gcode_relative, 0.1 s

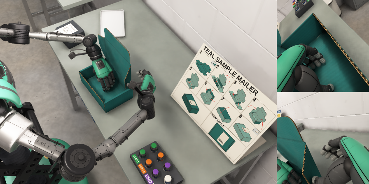R 555 -138 984, -18 82 -54, 93 31 17, 52, tips 15 13 125, 21 81 125, 4 80 125, -13 80 121, -27 83 109. L 465 25 837, 1 0 -100, 0 100 0, 52, tips 15 -13 124, 21 -80 125, 4 -80 125, -12 -81 122, -27 -83 109. Base. Camera 166 -848 1947, 30 53 -79, 86 -51 -1

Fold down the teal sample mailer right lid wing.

T1 G91 G1 X-4.6 Y8.8 Z-2.0 A1.6 B2.1 C0.4 S52.3
T2 G91 G1 X0.0 Y0.0 Z0.0 A0.0 B0.0 C0.0 S59.4
T2 M100 (thumb) -1.4 1.0 -1.1
